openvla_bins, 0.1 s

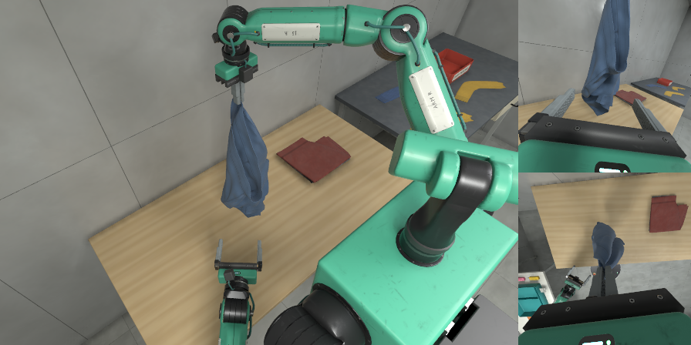R -58 -209 941, 0 65 76, 70 -54 46, 3. L -60 226 1049, 3 -75 67, 100 3 -1, 110. Base. Camera 1287, -1 -65 -76

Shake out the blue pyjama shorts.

128 128 128 128 129 129 10 129 128 129 129 128 127 255 128 128 128
